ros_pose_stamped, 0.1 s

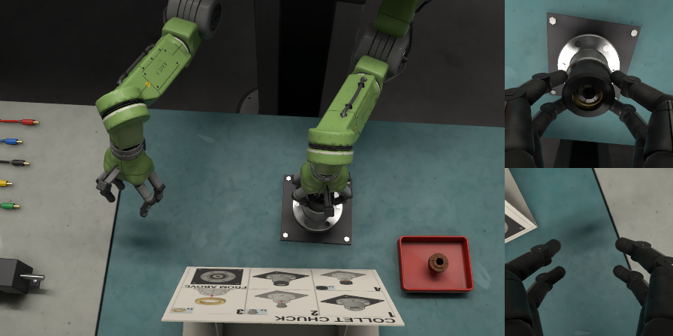R 525 -275 1024, 34 -6 -94, -24 -97 -3, 60, tips 19 -38 146, 18 38 147, -18 38 146, -18 -38 147. L 426 106 972, 0 0 -100, 23 -97 0, 47, tips 19 31 146, 18 -32 146, -18 -31 147, -18 30 147. Base. Camera 858 82 2175, -36 -10 -93, -19 98 -3
right_pose: {position: {x: 0.5253, y: -0.2752, z: 1.0237}, orientation: {x: 0.977, y: -0.120, z: 0.174, w: 0.008}}
right_gripper: {position: 0.0602}
right_thumb: {thumb_x: 0.0187, thumb_y: -0.0384, thumb_z: 0.1462}
right_index: {index_x: 0.0184, index_y: 0.0378, index_z: 0.1467}
right_middle: {middle_x: -0.0184, middle_y: 0.0380, middle_z: 0.1465}
right_ring: {ring_x: -0.0184, ring_y: -0.0381, ring_z: 0.1466}
left_pose: {position: {x: 0.4264, y: 0.1057, z: 0.9721}, orientation: {x: -0.993, y: -0.114, z: 0.001, w: 0.001}}
left_gripper: {position: 0.0466}
left_thumb: {thumb_x: 0.0195, thumb_y: 0.0310, thumb_z: 0.1458}
left_index: {index_x: 0.0184, index_y: -0.0317, index_z: 0.1461}
left_middle: {middle_x: -0.0184, middle_y: -0.0307, middle_z: 0.1465}
left_ring: {ring_x: -0.0184, ring_y: 0.0300, ring_z: 0.1466}
base: {forward: 0.0000, left: 0.0000, turn_left: 0.000}

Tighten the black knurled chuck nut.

right_pose: {position: {x: 0.5253, y: -0.2750, z: 1.0238}, orientation: {x: 0.977, y: -0.120, z: 0.174, w: 0.008}}
right_gripper: {position: 0.0612}
right_thumb: {thumb_x: 0.0187, thumb_y: -0.0386, thumb_z: 0.1462}
right_index: {index_x: 0.0184, index_y: 0.0384, index_z: 0.1466}
right_middle: {middle_x: -0.0184, middle_y: 0.0386, middle_z: 0.1464}
right_ring: {ring_x: -0.0184, ring_y: -0.0384, ring_z: 0.1466}
left_pose: {position: {x: 0.4259, y: 0.1057, z: 0.9715}, orientation: {x: -0.966, y: -0.258, z: 0.001, w: 0.001}}
left_gripper: {position: 0.0500}
left_thumb: {thumb_x: 0.0195, thumb_y: 0.0320, thumb_z: 0.1458}
left_index: {index_x: 0.0184, index_y: -0.0326, index_z: 0.1461}
left_middle: {middle_x: -0.0184, middle_y: -0.0312, middle_z: 0.1465}
left_ring: {ring_x: -0.0184, ring_y: 0.0309, ring_z: 0.1466}
base: {forward: -0.0001, left: 0.0000, turn_left: 0.000}
